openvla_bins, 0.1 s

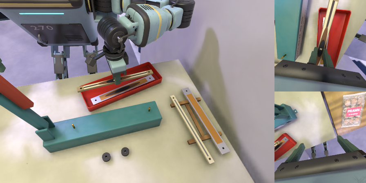R -473 -70 525, -4 61 79, -100 4 -8, 110. L -80 -49 677, -4 61 79, -35 -75 56, 19. Base. Camera 636, 4 -61 -79

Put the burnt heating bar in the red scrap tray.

128 128 128 128 128 128 255 129 117 141 127 125 124 32 128 128 128
